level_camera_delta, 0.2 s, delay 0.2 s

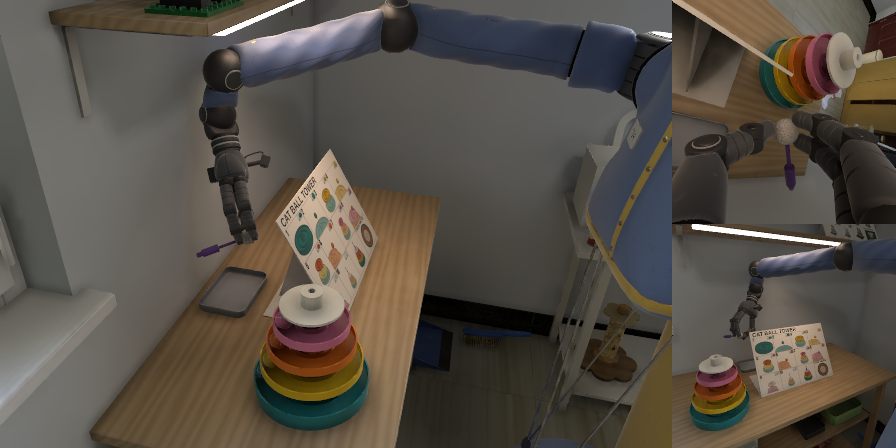R -173 586 970, 27 79 -56, 0 -58 -82, 19, tips 0 -22 176, 15 19 177, -15 22 178. Camera 827, 1 50 87, 100 -2 0

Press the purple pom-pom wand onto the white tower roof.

R508467468493523473485t500520491i500487495m500482493
